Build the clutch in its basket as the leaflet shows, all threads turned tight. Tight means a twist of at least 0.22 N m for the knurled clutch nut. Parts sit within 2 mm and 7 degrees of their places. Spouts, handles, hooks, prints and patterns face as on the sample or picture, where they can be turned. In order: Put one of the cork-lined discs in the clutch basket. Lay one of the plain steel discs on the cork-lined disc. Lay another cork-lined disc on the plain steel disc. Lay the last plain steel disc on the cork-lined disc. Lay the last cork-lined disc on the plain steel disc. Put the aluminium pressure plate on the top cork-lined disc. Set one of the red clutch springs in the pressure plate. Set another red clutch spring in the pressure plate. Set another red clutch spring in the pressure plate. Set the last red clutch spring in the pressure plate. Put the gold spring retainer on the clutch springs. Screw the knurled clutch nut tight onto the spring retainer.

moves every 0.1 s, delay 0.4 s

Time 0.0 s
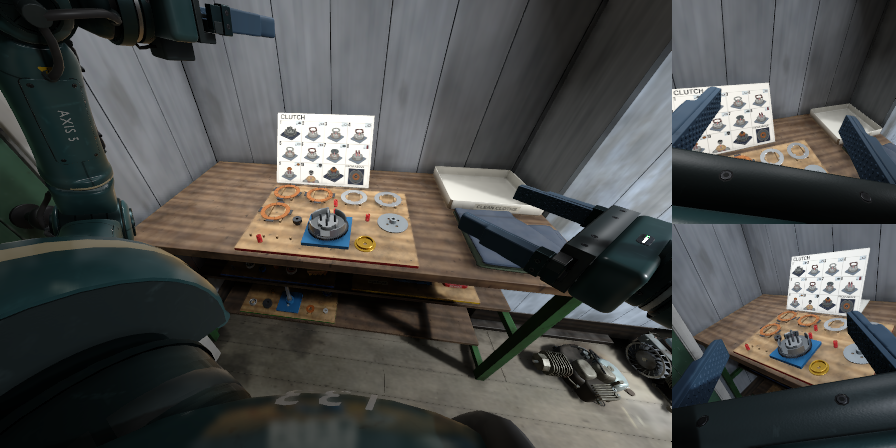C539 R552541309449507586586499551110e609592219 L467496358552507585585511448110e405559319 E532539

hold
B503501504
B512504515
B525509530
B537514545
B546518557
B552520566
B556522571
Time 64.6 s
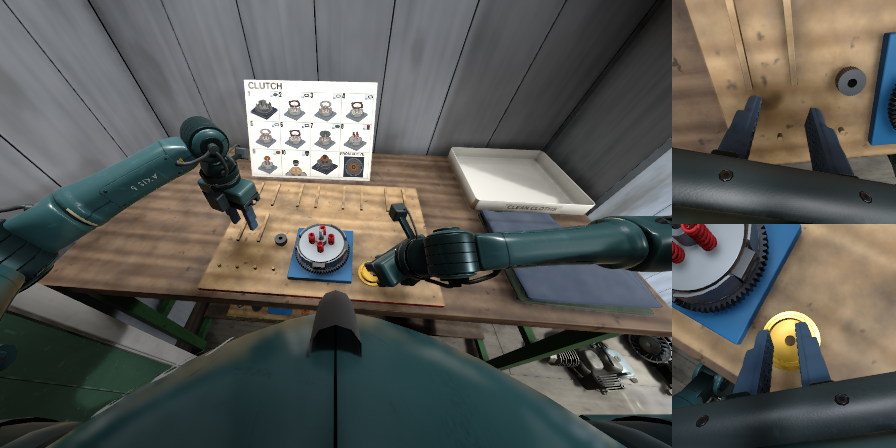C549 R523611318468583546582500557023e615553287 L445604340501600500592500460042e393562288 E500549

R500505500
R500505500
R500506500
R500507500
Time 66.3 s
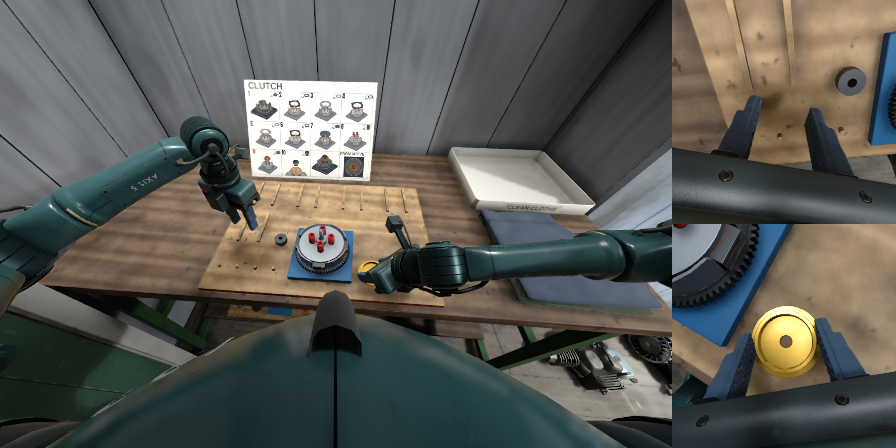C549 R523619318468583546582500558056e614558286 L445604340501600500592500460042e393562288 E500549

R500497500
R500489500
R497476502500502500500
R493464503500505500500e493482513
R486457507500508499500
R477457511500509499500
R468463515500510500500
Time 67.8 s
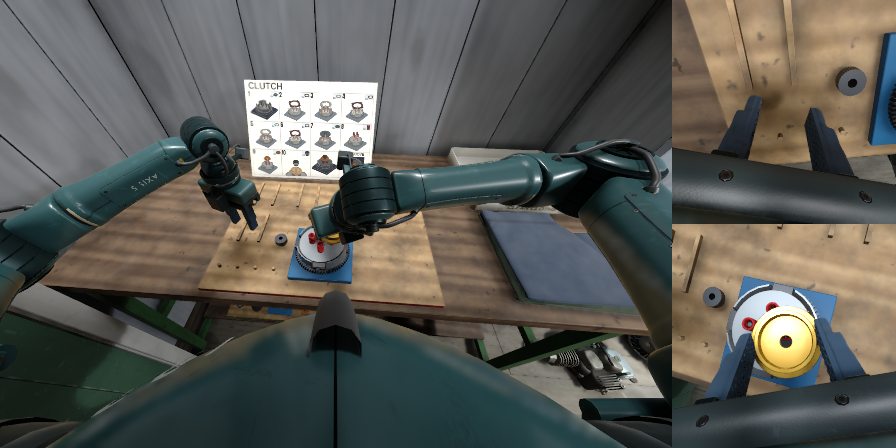C549 R498591329481583552594500535055e586546307 L446604340501600500592500460042e393562288 E500549

R500500500500501500500
R501500500
hold
R500501500502500501500
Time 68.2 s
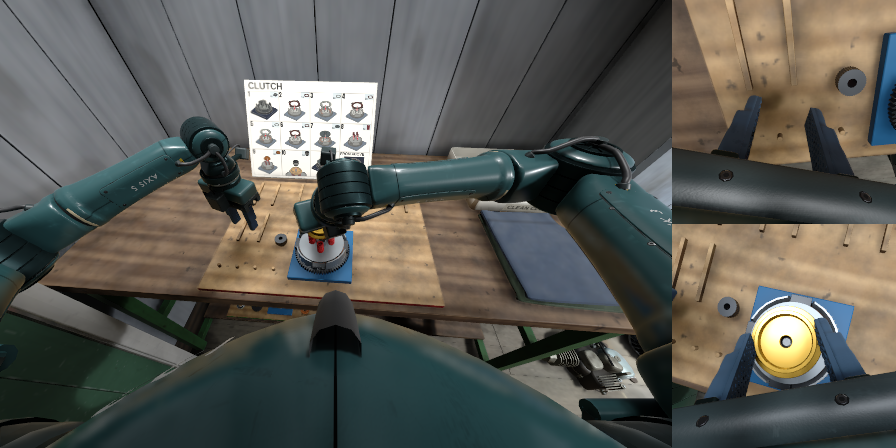C549 R493591331481583552594500535055e579546310 L446604340501600500592500460042e393562288 E500549

R500503499504500502500
R500504499504500503500
R500505499503500502500
R500506500
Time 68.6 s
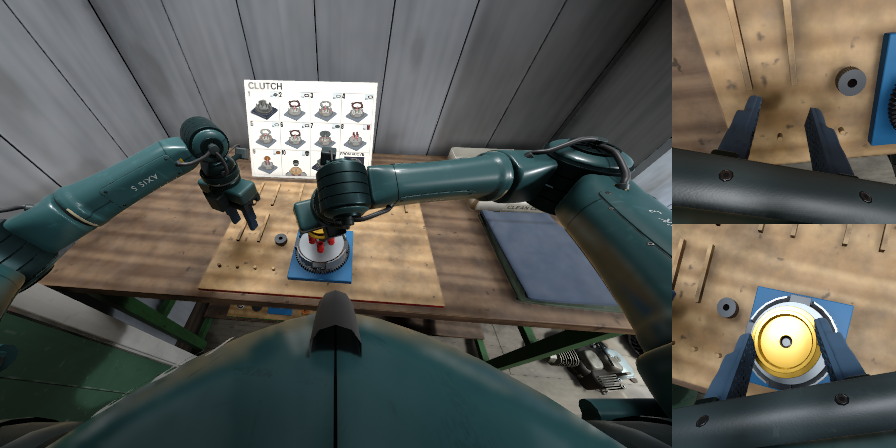C549 R494591331481583552594500534055e579547310 L445604340501600500592500460042e393562288 E500549

R499508500
R499510500
R500512500
R500509500
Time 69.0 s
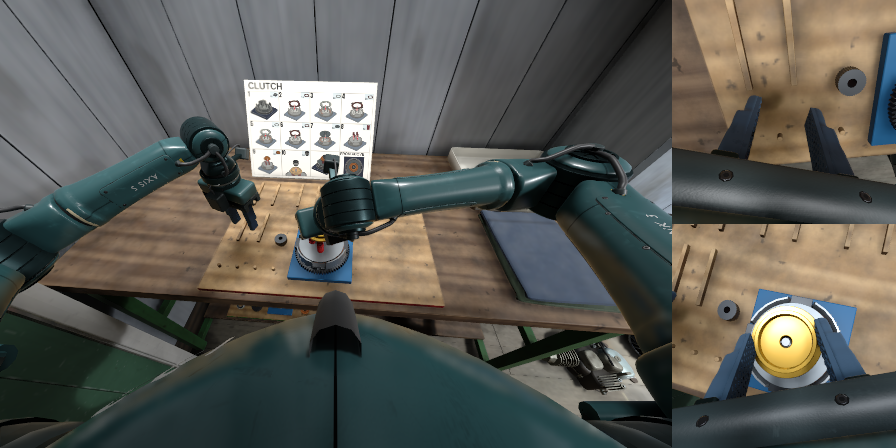C549 R493593331479580557594501534055e580549309 L445604340501600500592500460042e392562288 E500549

hold
hold
hold
R500501500500500500510
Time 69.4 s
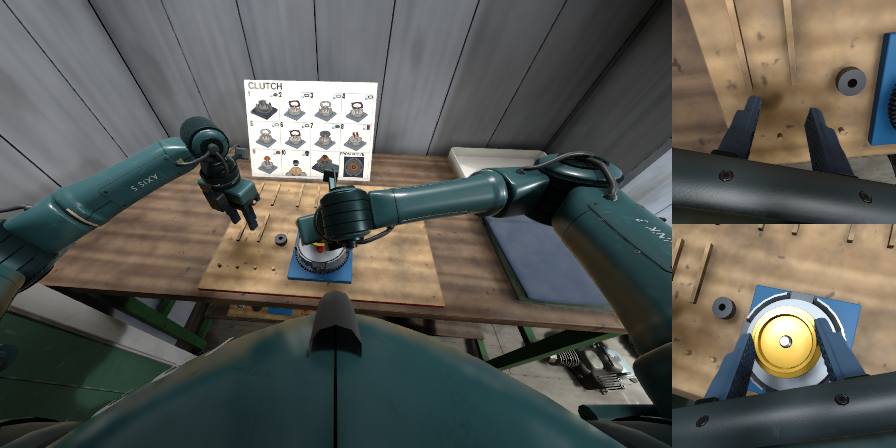C549 R493598331479580556594501534055e579551309 L445604340501600500592500460042e393562288 E500549

R500501500500500500508
hold
hold
hold
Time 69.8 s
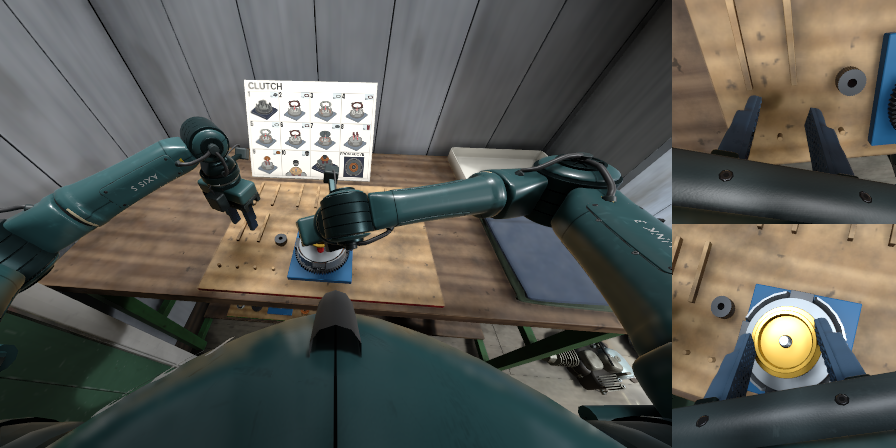C549 R493598331479580556594501534055e579552309 L445604340501600500592500460042e393562288 E500549

hold
R500498500 L502501500500497500500
R500491500 L506502500500491500500
R506484500 L510504499500485500500
R518480499e520486496 L511504499500482500500
R531480498e532484491 L511504499500482500500
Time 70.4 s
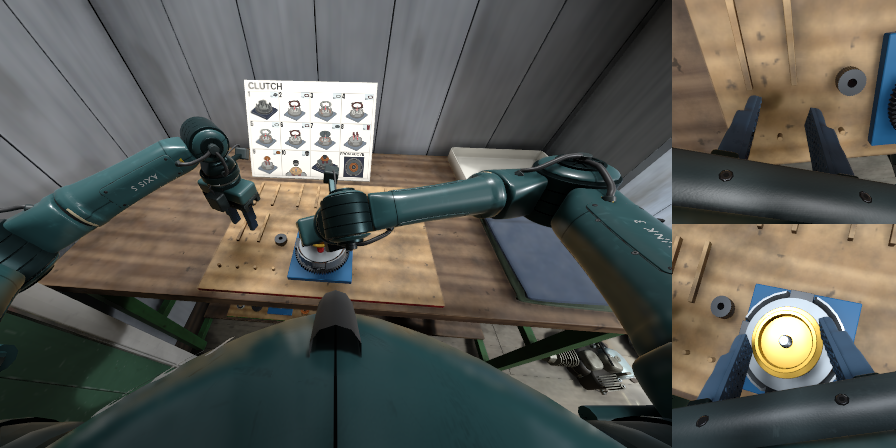C549 R493598331479580557594501534063e579552309 L445604340501600500592500460042e393562288 E500549

R542481497e543485484 L511504500500482500500
R549482496 L511505499500482500500
R551483496499500499500 L512504499500482500500
R551485496 L511504499500482500500
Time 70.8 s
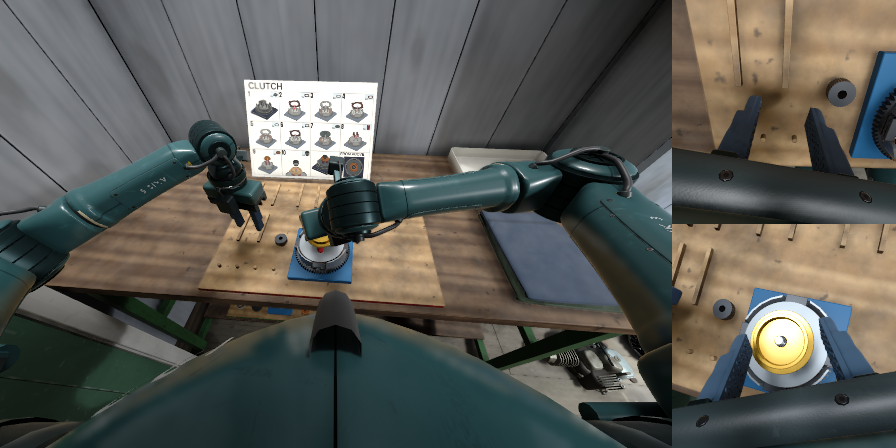C549 R495593331479580556594501534063e583548308 L448605340501600500597500475042e395563289 E500549

R551489497 L511504500500483500500
R550494496499501499500 L511505499500483500500
R547501496e536496456 L511505499500482500500
R538505497e529498460 L511504499500482500500
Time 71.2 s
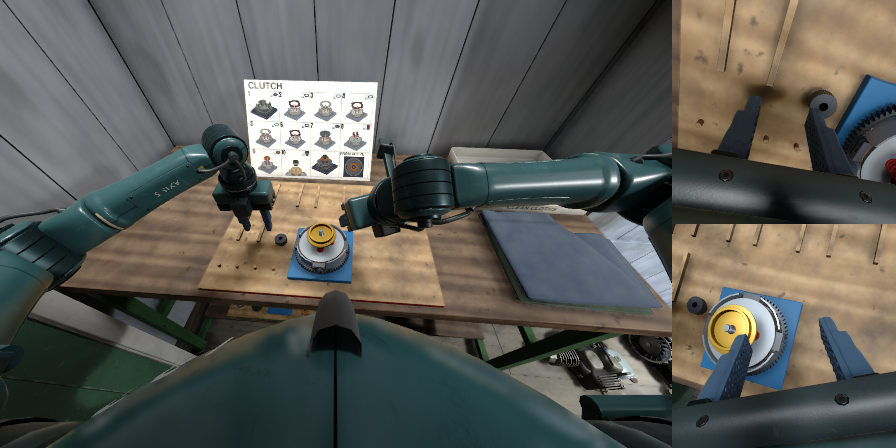C549 R516584329479580556594501534063e603542298 L454607339500600501600500505042e398566291 E500549

R526506499e519499471 L511504500500482500500
R515506499 L511504499500483500500
L510505499499484500500e505499504
R501501500 L508503500500487500500e502494505
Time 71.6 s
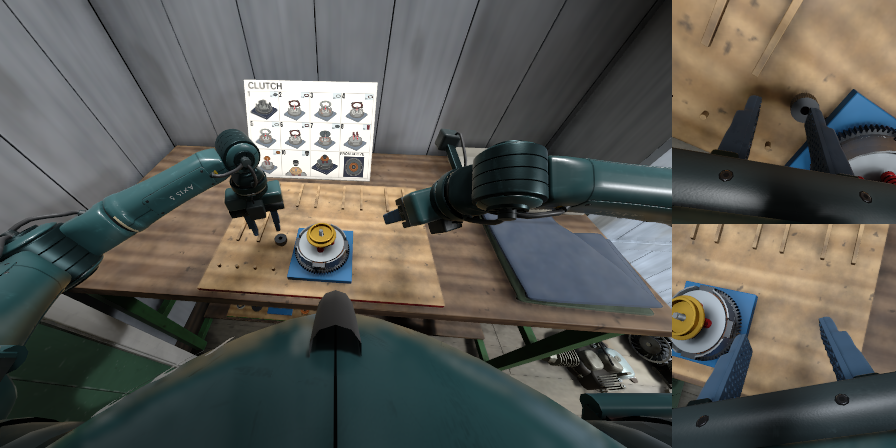C549 R538581327480581555594500534063e622540280 L459609339500600501595500531042e401569292 E500549

L504501500500493500500
hold
hold
hold
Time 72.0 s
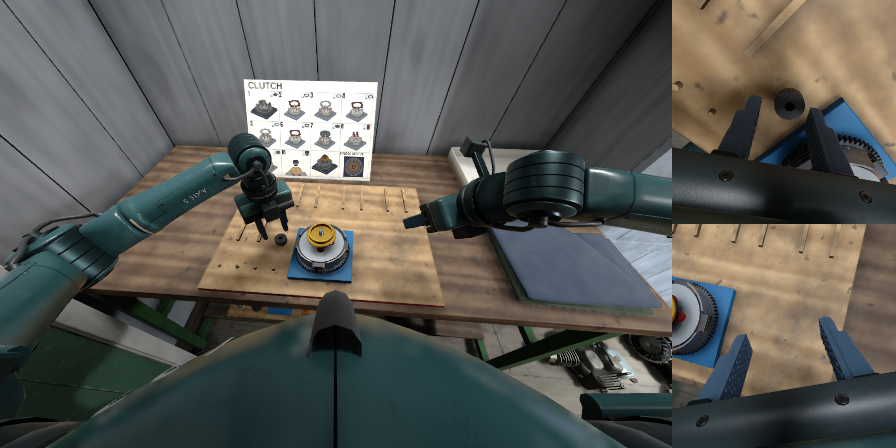C549 R546584327480581555594500534063e627540271 L463611339500600500584500554042e405570294 E500549

L501508501
L502515501
L501515500
L500512500
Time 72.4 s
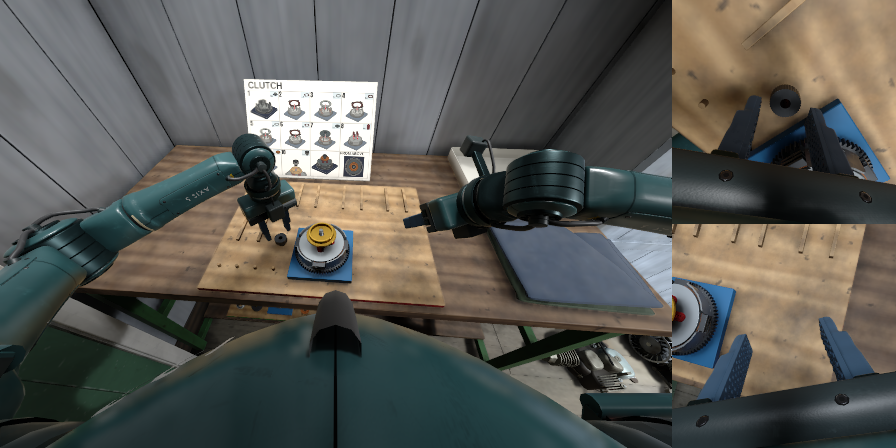C549 R546583327480581555594500534063e627540271 L464611339500600500581500559042e405569295 E500549

L500509500
L500508500
hold
L500502500
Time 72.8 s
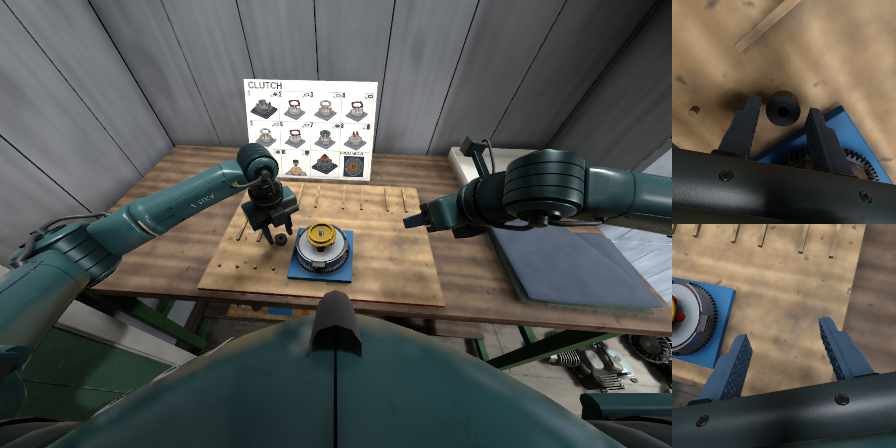C549 R546583327480581555594500533063e627540271 L465616339500600500581500559042e405570294 E500549

hold
hold
L500500500500500500476
hold
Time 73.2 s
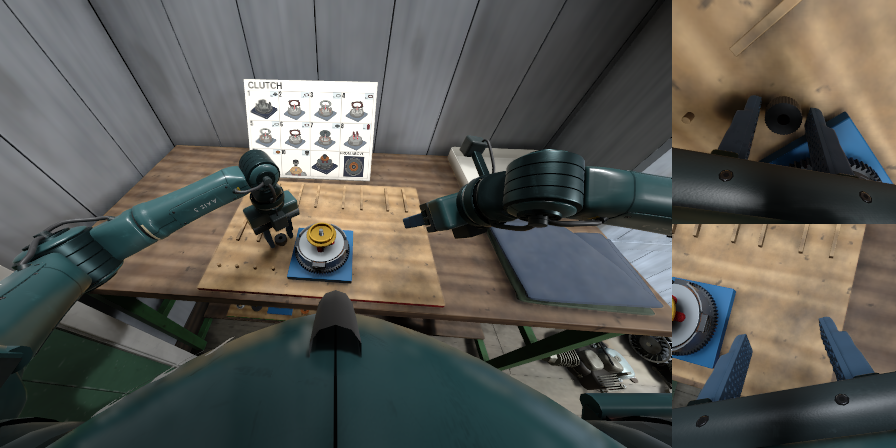C549 R546583327480581555594500533063e627540272 L465619339500600500581500559042e406572293 E500549

hold
hold
hold
hold
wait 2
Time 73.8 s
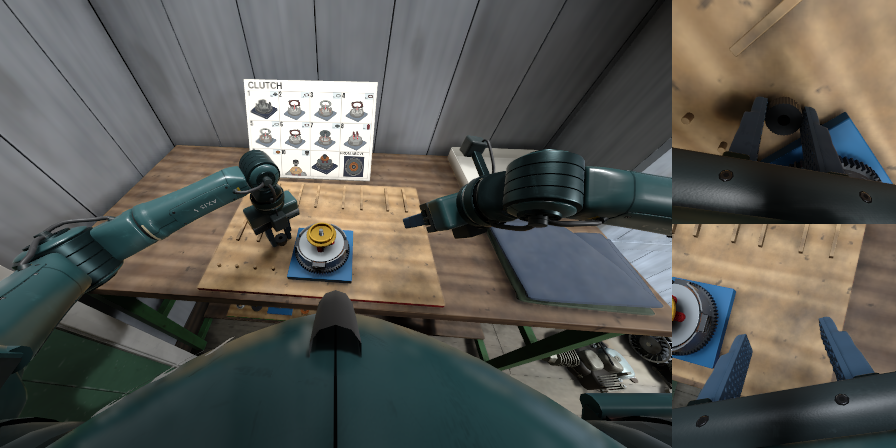C549 R546583327480581555594500533063e627540271 L465619339500600500581500559031e406572293 E500549

L500498500
L500492500
L501484500
L505474498
L511465496e504482511
L521461493e507470517
L530463490e512463521
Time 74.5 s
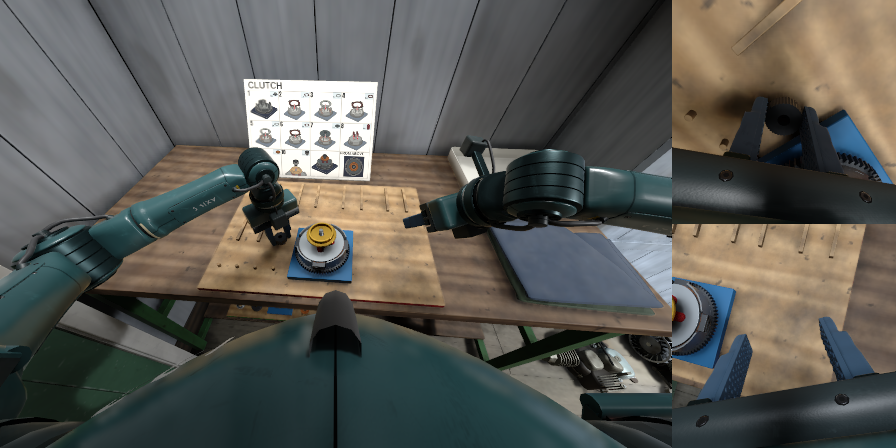C549 R546583327480581555594500533063e627540271 L465618339500600500581500559031e406571294 E500549

L534466488e518465521
L535469487e519467518
R500499500 L534478487e523477515
L533487488e523483512
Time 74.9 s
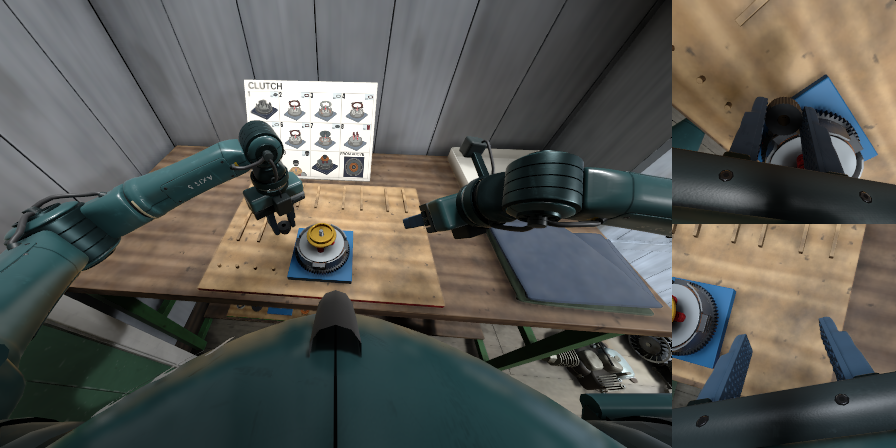C549 R546584327480581555594500533063e627540271 L471602337500600501581500559031e407564298 E500549

L524497492499500500500e517489508
L515502495e509494504
L507504498e505497502
hold
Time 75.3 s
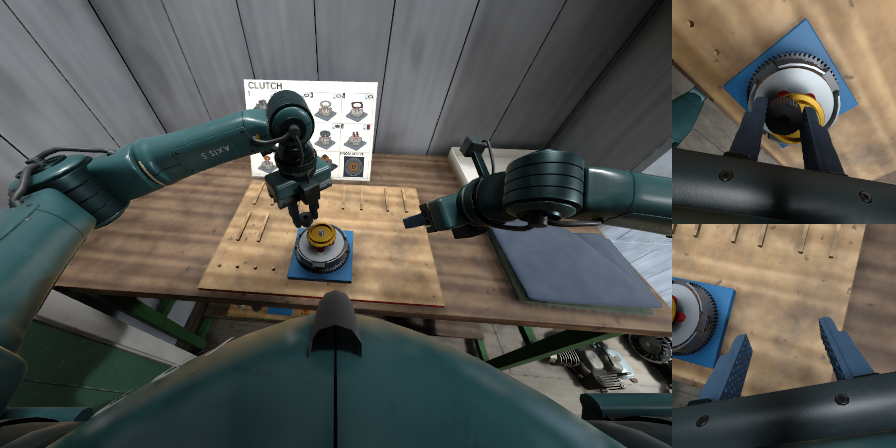C549 R546583327480581555594500533063e627540272 L485591332500600501581499559031e415550306 E500549

hold
hold
hold
L501502500
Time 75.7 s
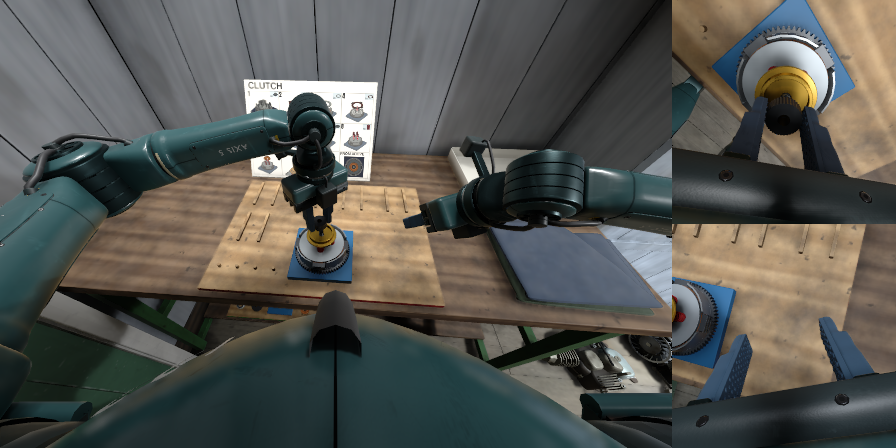C549 R546583327480581555594500533063e627540271 L492591329500600500581500559031e421547308 E500549

L501504501
L501506501
L501507501
L500508500501500500500
L500508500
L500505500
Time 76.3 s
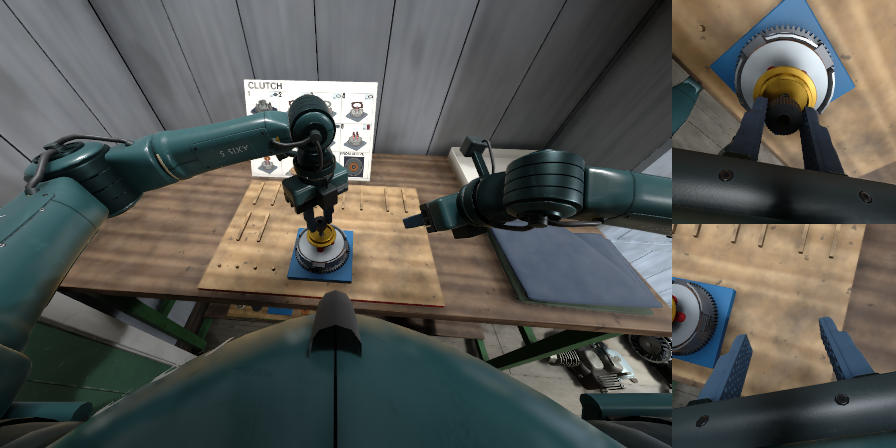C549 R546583327480581555594500533063e627540271 L492592330500600500581500559031e421547308 E500549

hold
hold
L500501500500512500500
L500501500500525500500
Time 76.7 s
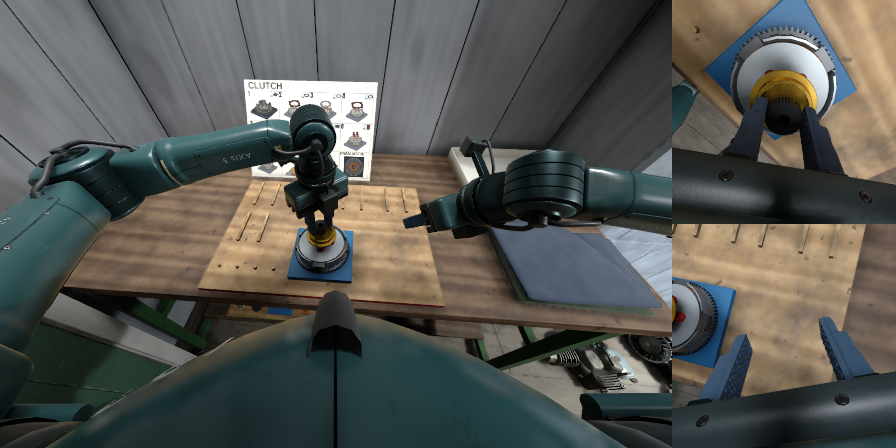C549 R546583327480581555594500533063e627540271 L493596330500600501581500559031e421549308 E500549

L500501500500538500500
L500501500500547500500
L499501500500552500500
L499501500500553500500
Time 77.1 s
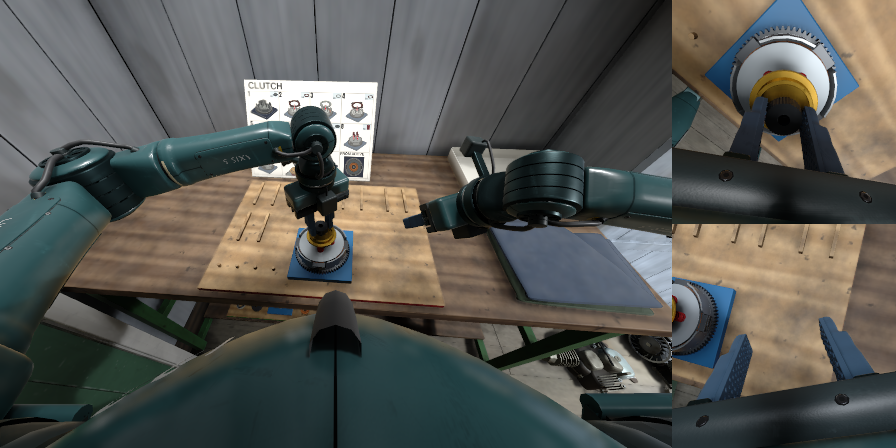C549 R546583327480581555594500533063e627540271 L493596330500600501587499549031e421549308 E500549

L499501500500553500500
L499501500500553500500
L499501500500553500500
L498501500500553500500
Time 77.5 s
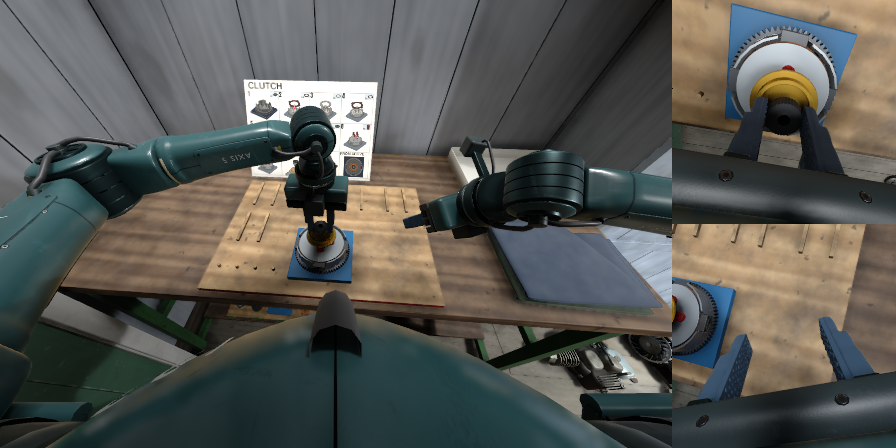C549 R546583327480581555594500533063e627540271 L493596330501600500598500482031e421548308 E500549

L498501500500553500500
L498501501500552500500
L498501501500553500500
L498501501500553500500
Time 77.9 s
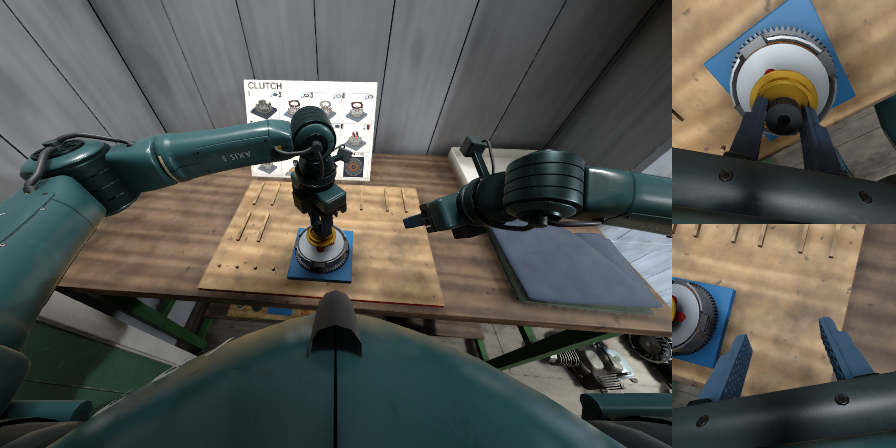C549 R546583327480581555594500533063e627540272 L493596330501600500565500424031e421546309 E500549

L498501501501553500500
L498501501501552500500
L498501502501552500500
L498501502501553500500
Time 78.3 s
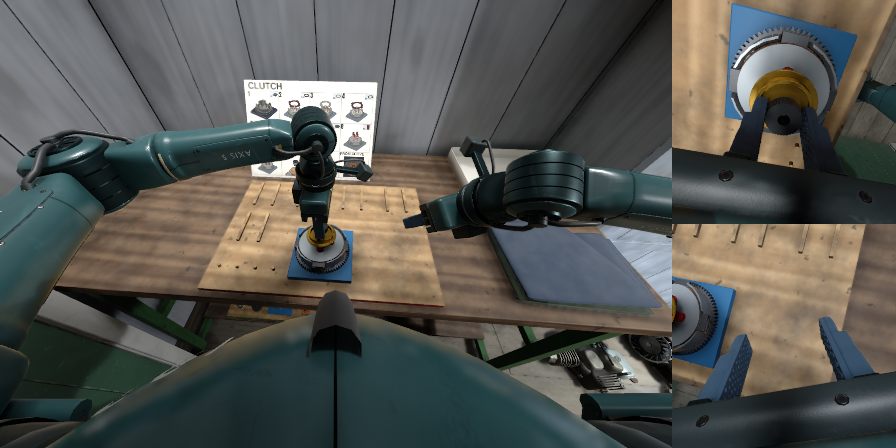C549 R546583327480581555594500533063e627540272 L493596329500600500482500402031e421545309 E500549

L498501502501553500500
L498501502501553500500
L498501502501552500500
L499501502501552500500
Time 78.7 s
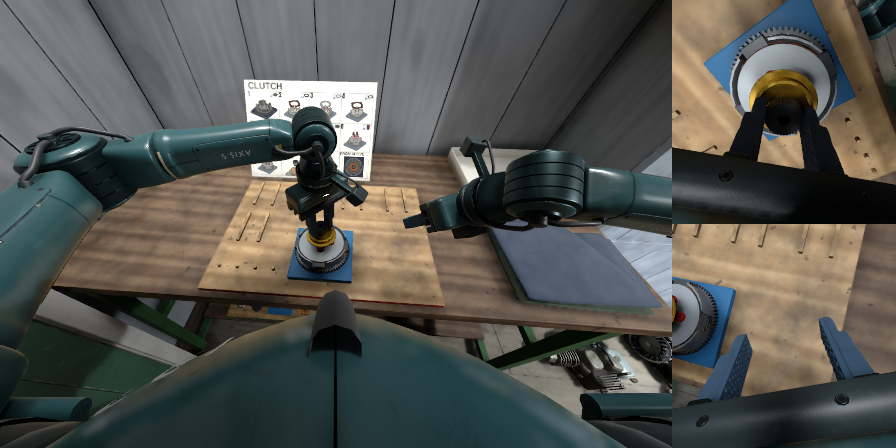C549 R546583327480581555594500533063e627540272 L493596329500600500418500442031e421545309 E500549

L499501502501552500500
L499501502501553500500
L499502502500553500500
L499502502500550499500
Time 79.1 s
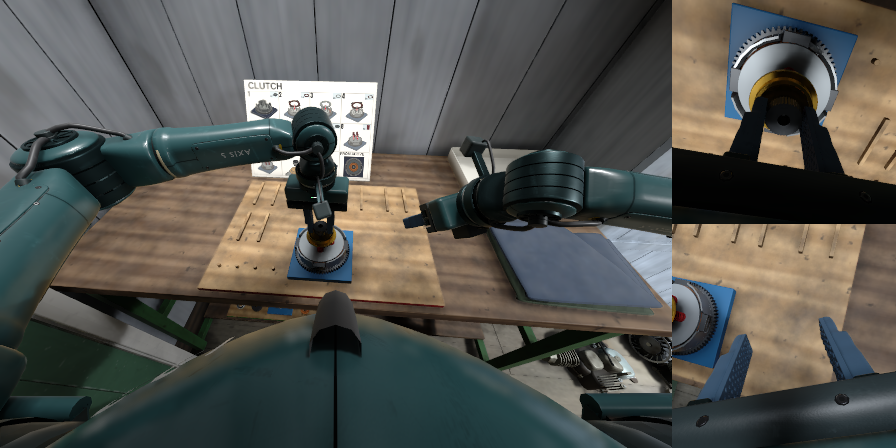C549 R546583327480581555594500533063e627540272 L493596329500600500400500507031e421544309 E500549

L500501502500531499500
L500501502500511500500
hold
hold
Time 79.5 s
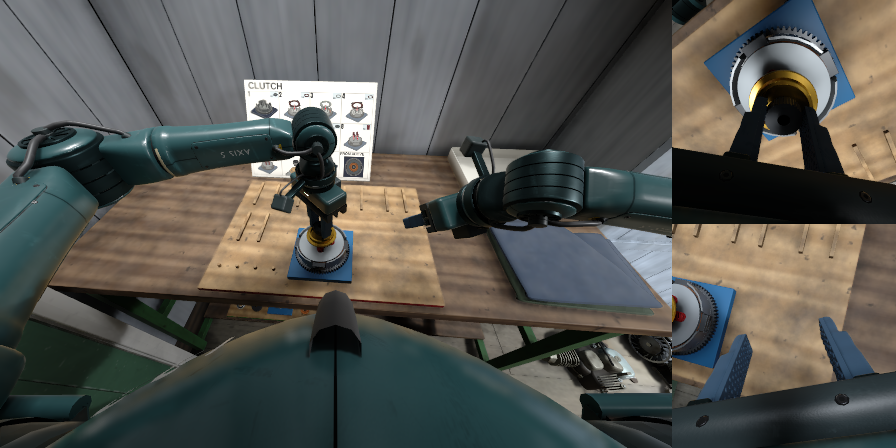C549 R546583327480581555594500533063e627540272 L493596329500600500441500581031e421543309 E500549

L500502502500500500510
L500502502500500500508
L500501500
hold
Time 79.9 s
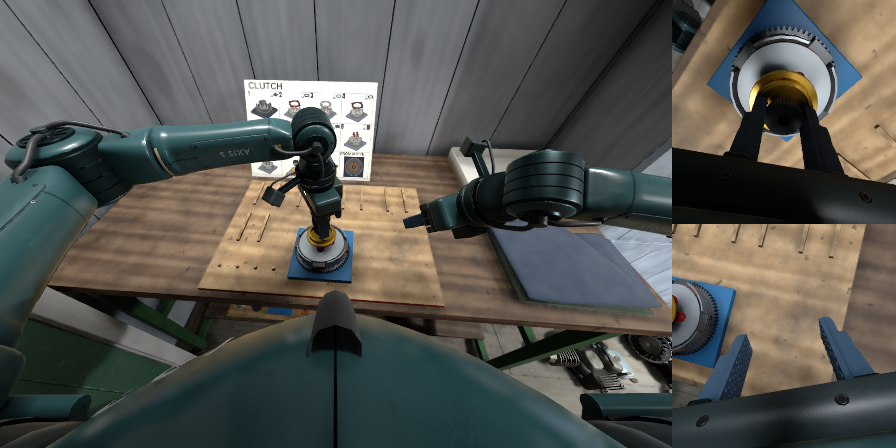C549 R546583327480581555594500533063e627540272 L493596329500600500457500590031e421543309 E500549

L500499500500493500500
L500499500500482500500
L500500500500468500500
L500500500500456500500
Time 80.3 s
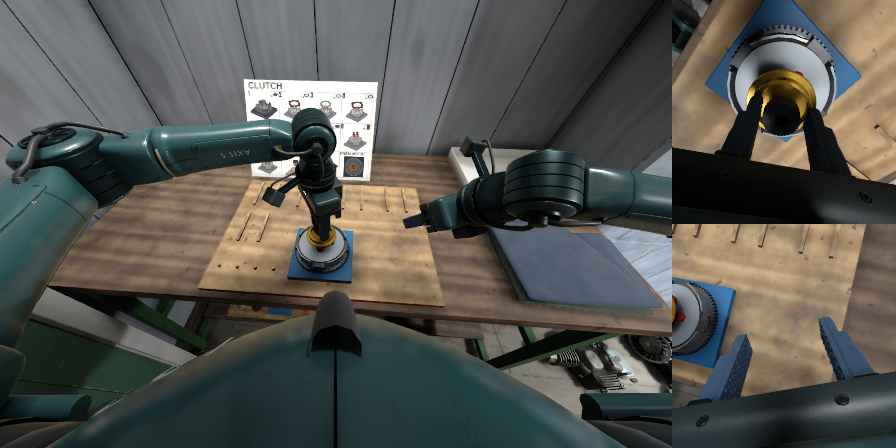C549 R546583327480581555594500533063e627540271 L493597330500600500458500591039e421543309 E500549

L500500500500450500500
L500500500500447500500
L500499500500447500500
L500499500500447500500
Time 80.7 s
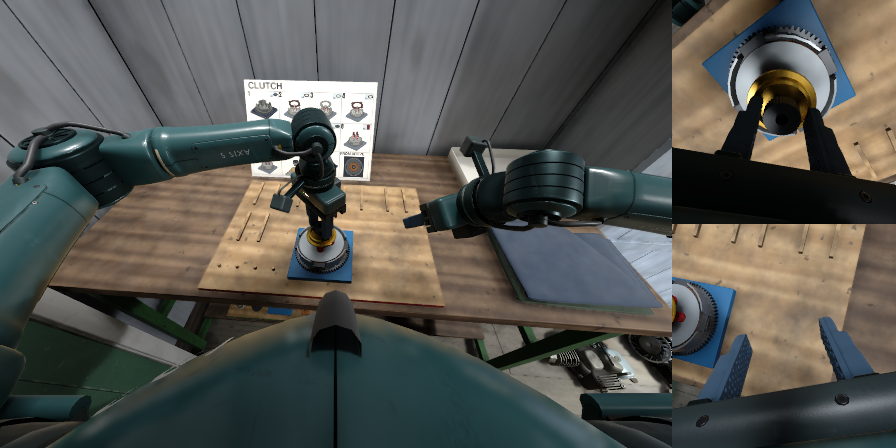C549 R546583327480581555594500533063e627540271 L493596330500600500430500571039e421543309 E500549

L500500500500447500500
L500500500500447500500
L500500500500447500500
L500500500500447500500
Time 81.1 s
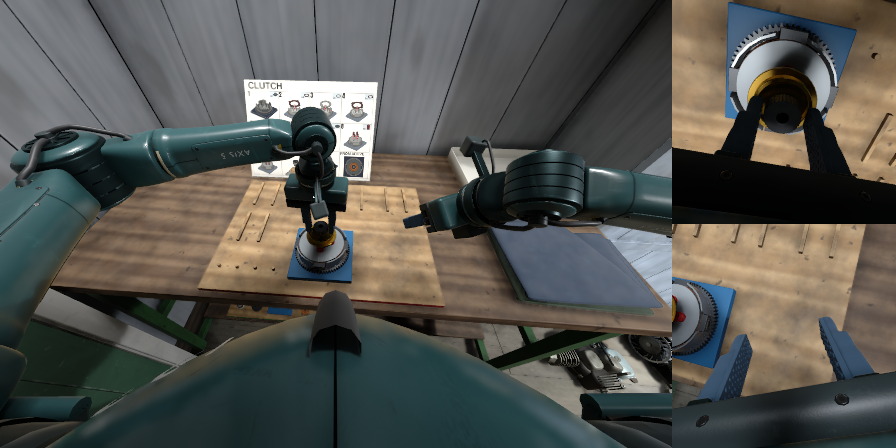C549 R546583327480581555594500533063e627540271 L493596330500600500400500501039e421544309 E500549

L500500500500447500500e500500500
L500499500500447500500
L500499500500446500500
L500500500500446500500
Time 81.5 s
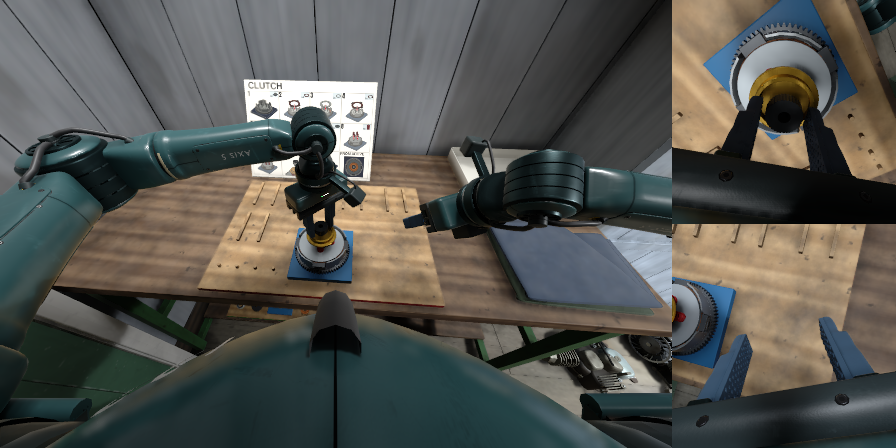C549 R546583327480581555594500533063e627540271 L492596330500600500422500438039e421545309 E500549

L500500500500447500500
L500500500500447500500
L500500500500447500500
L500500500500447500500
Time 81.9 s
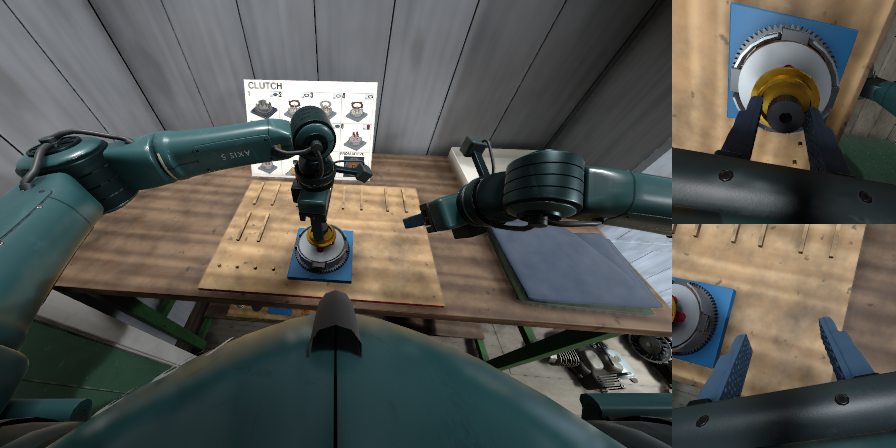C549 R546583327480581555594500533063e627540271 L493596330500600500499500400039e421545309 E500549

L500500500500447500500
L500500500500447500500
L500499500500447500500
L500499500500447500500
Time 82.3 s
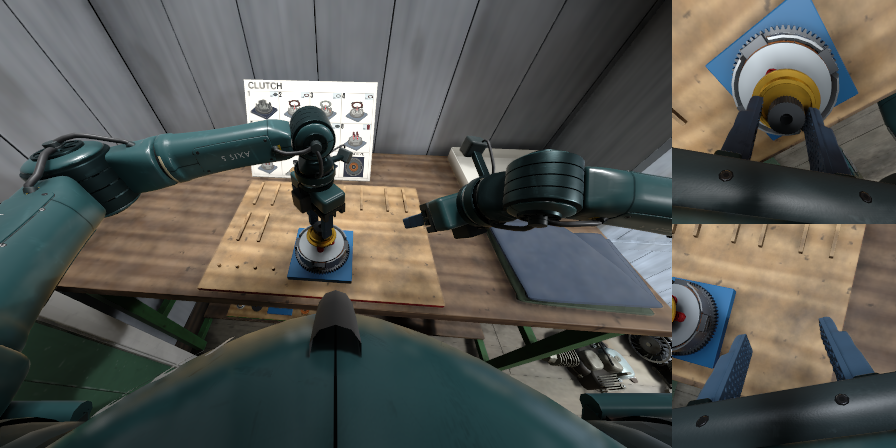C549 R546583327480581555594500533063e627540271 L492596330500600500562500422039e421547308 E500549

L501500500500447500500
L501500500500447500500
L500500500500447500500
L500500500500447500500e500500500
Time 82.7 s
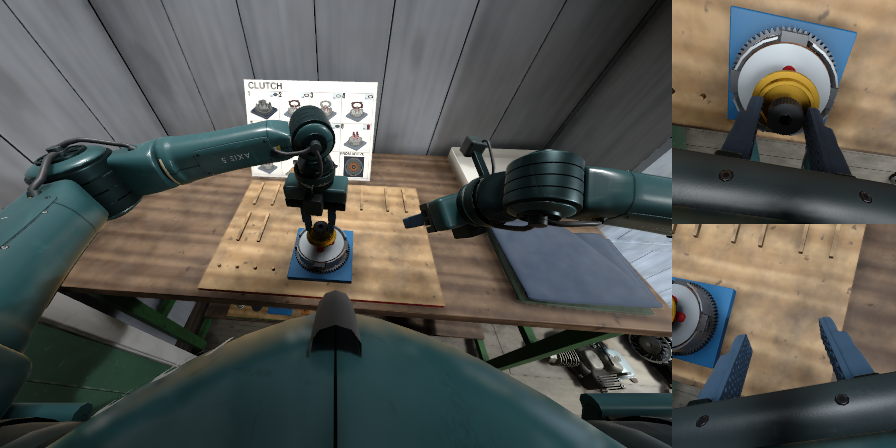C549 R546583327480581555594500533063e627540271 L492596330501600500600499499039e421548308 E500549

L500500500500446500500
L500499500500447500500
L500500500499458500500
L500500500500480500500
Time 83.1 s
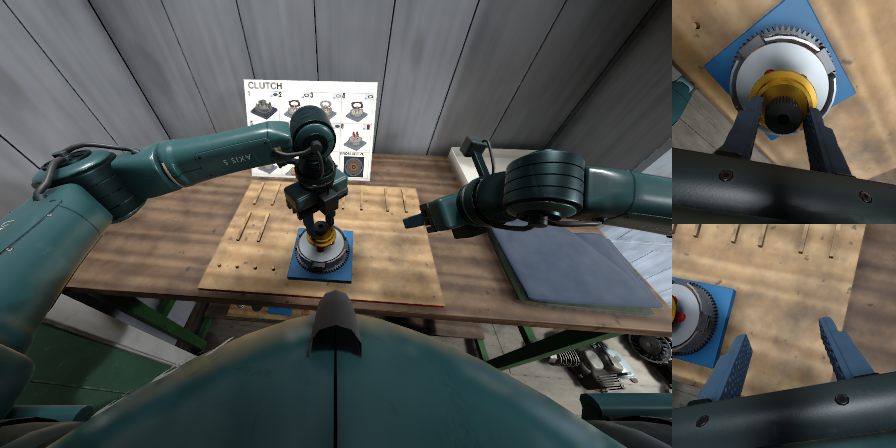C549 R546583327480581555594500533063e627540271 L493596330500600501572499570039e421550308 E500549

L500500500500495500500
hold
hold
L500500500500500500479
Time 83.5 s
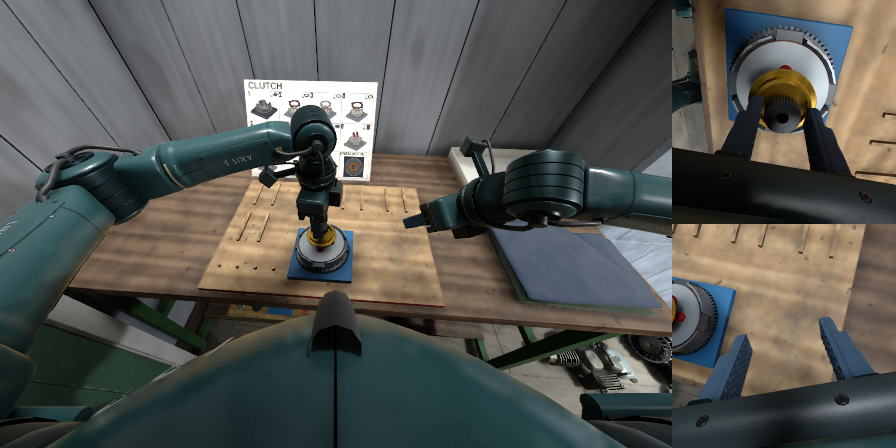C549 R546583327480581555594500533063e627540271 L493596330500600501517499599039e421550308 E500549

hold
hold
hold
L500500501500507500500
L500500501500518500500
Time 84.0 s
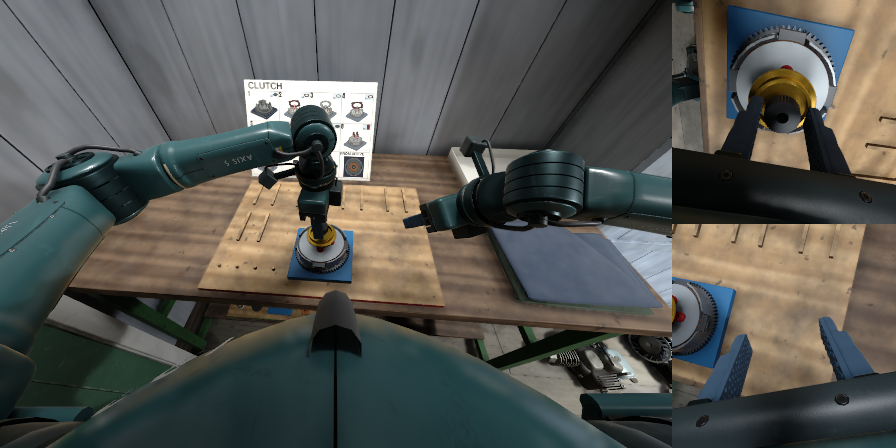C549 R546583327480581555594500533063e627540271 L493596330500600501512499599036e421551308 E500549

L500500501500531500500
L500500501500544500500
L500500501500551500500
L500500501500552500500
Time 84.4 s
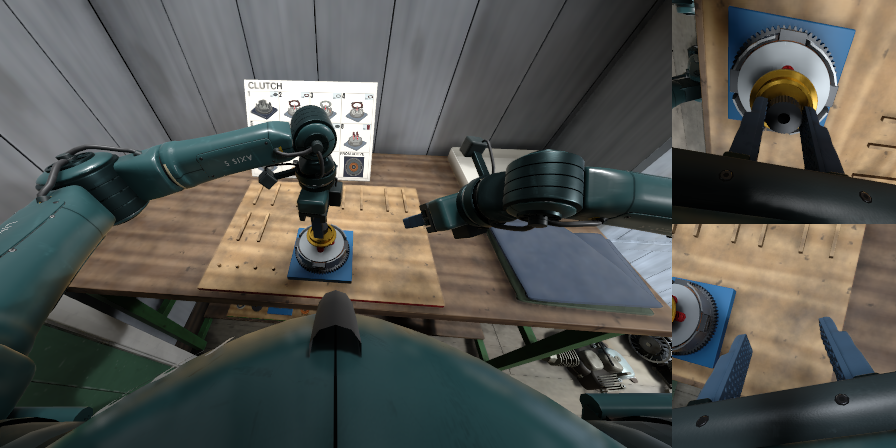C549 R546583327480581555594500533063e627540272 L493596329500600500516500599031e421550308 E500549

L500500501500553500500
L500500501500554500500
L499500501500553500500
L499500500500553500500
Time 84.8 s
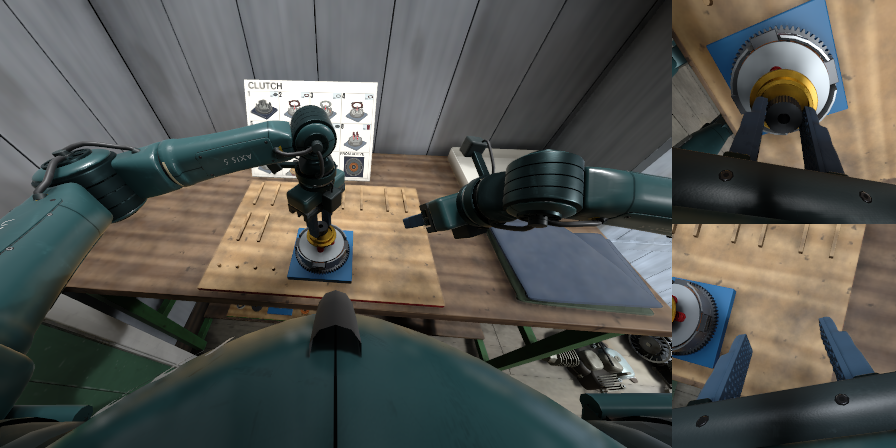C549 R546583327480581555594500533063e627540272 L493596330500600500568500573031e421549308 E500549

L499500500500553500500
L499500500500553500500
L499500501500553500500
L499500501500553500500
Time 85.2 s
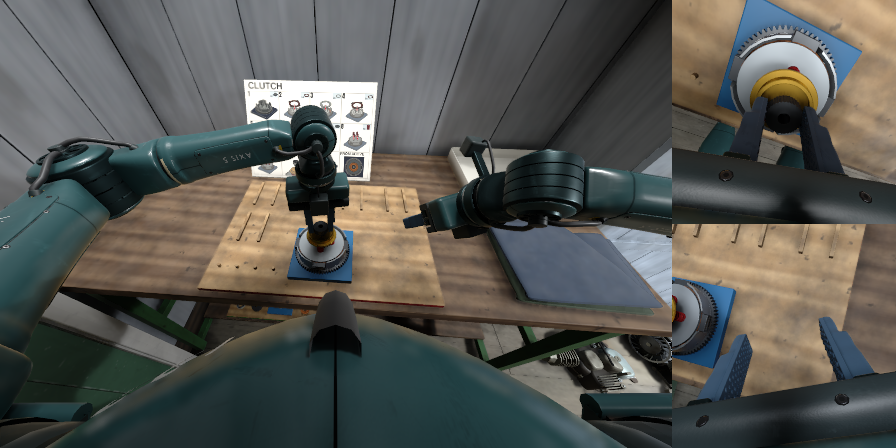C549 R546583327480581555594500533063e627540272 L493596330500600500599500513031e421548308 E500549

L499500501500553500500
L498500501500554500500
L498500501500554500500
L498500501500552500500
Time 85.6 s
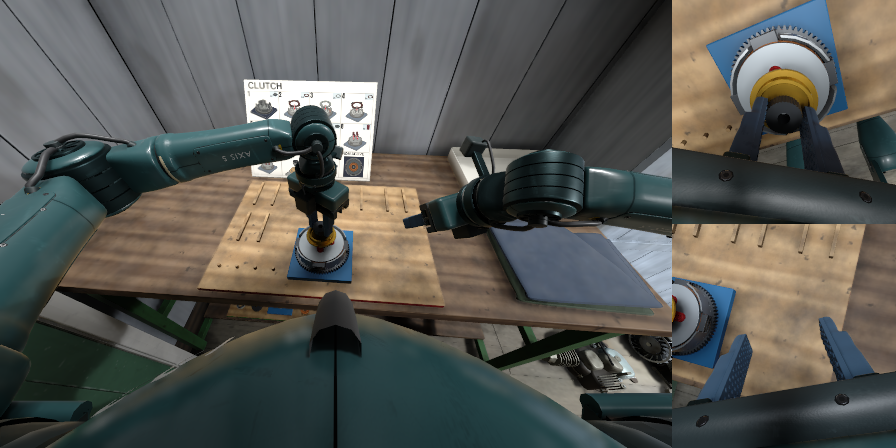C549 R546583327480581555594500533063e627540271 L493596330500600500580500440031e421547309 E500549

L498500501500553500500
L498500501500553500500
L498500501500553500500
L498500502500553500500
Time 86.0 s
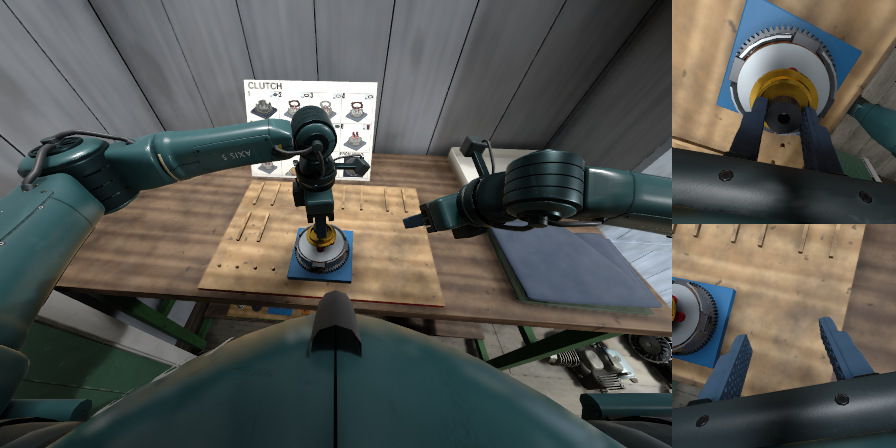C549 R546583327480581555594500533063e627540272 L493596330500600500503500400031e421546309 E500549

L498500502500553500500
L498500502501552500500
L499500502501553500500
L499500502501554500500
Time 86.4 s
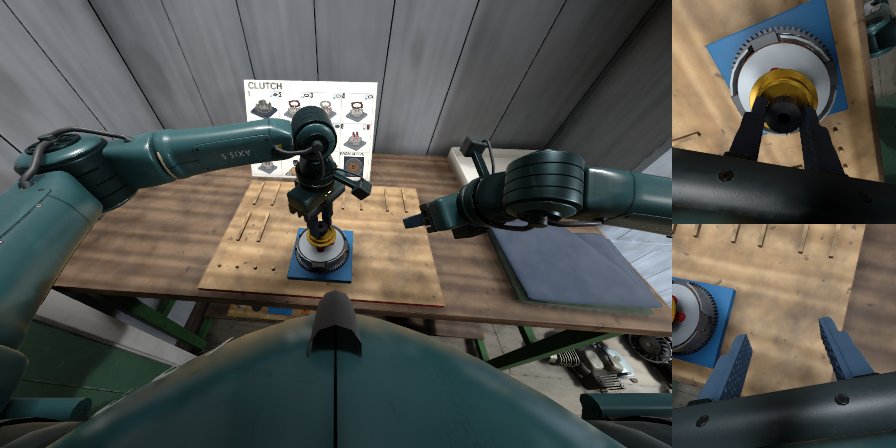C549 R546583327480581555594500533063e627540272 L493596329500600500432500427031e421545309 E500549

L499500502501553500500
L499500502501553500500
L499500502501553500500
L499500502500553500500
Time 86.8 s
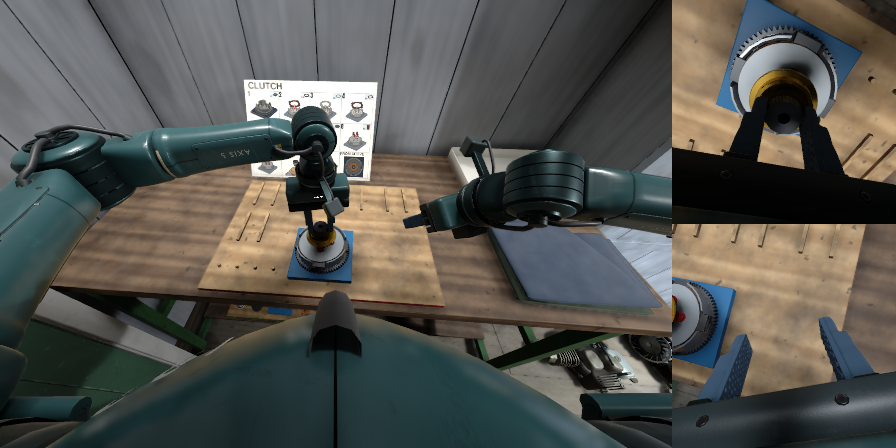C549 R546583327480581555594500533063e627540272 L493596329500600500400500496031e421544309 E500549

L499500502500541500500
L499500502500520500500
hold
hold
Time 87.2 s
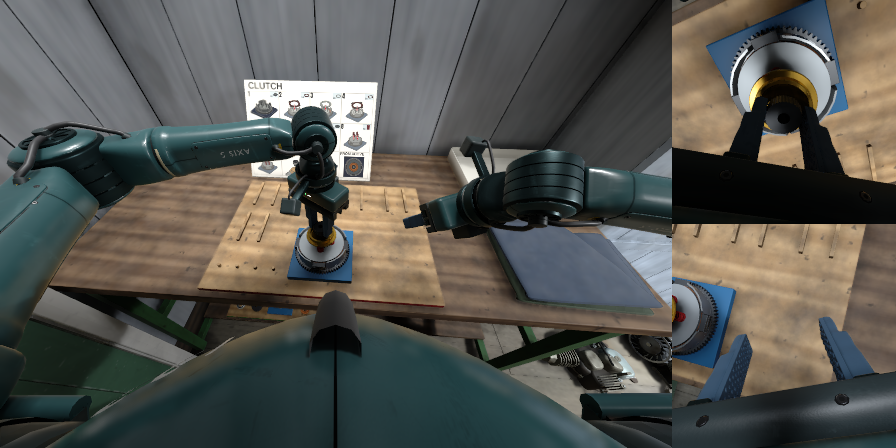C549 R546583327480581555594500533063e627540272 L493596329500600500427500568031e421543309 E500549

L500500502500500500510
L500500502500500500508
hold
L500500499
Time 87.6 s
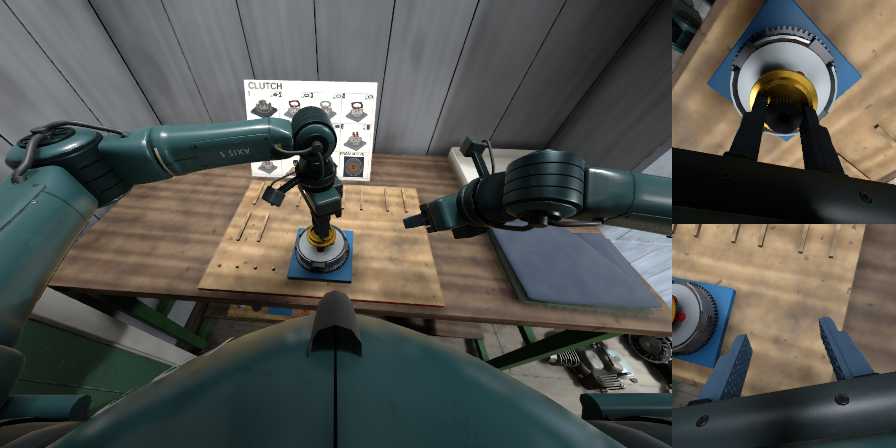C549 R546583327480581555594500533063e627540272 L493596329500600500457500590031e421543309 E500549

L500500499500498500500
L500501499500488500500
L500501500500475500500
L500500500500462500500
